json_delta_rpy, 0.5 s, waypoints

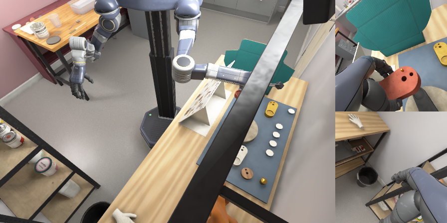R 405 -281 289, 0 0 -100, 100 0 0, 96, tips 15 -12 123, 21 106 124, 4 106 125, -13 107 122, -28 104 102. L 264 572 254, 0 5 -100, 100 -2 0, 49, tips 15 -16 124, 23 -80 125, 6 -79 125, -10 -43 56, -22 -42 51. Base. Camera 986 351 1021, -57 -18 -80, -23 97 -6

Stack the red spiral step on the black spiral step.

{"right": {"rotation": {"roll": 0.1, "pitch": -0.1, "yaw": 0.0}}, "left": {"position": {"x": 51.6, "y": -18.8, "z": -30.0}, "rotation": {"roll": 0.4, "pitch": -0.1, "yaw": -18.6}, "grip": 0.36, "thumb": {"thumb_x": 2.3, "thumb_y": -30.2, "thumb_z": -7.6}, "index": {"index_x": -1.4, "index_y": 17.3, "index_z": -3.0}, "middle": {"middle_x": 0.2, "middle_y": 16.5, "middle_z": -4.7}, "ring": {"ring_x": -0.1, "ring_y": -0.3, "ring_z": -0.2}, "little": {"little_x": 0.7, "little_y": 0.9, "little_z": 0.8}}, "base": {"forward": -0.5, "left": 0.1, "turn_left": 0.0}}
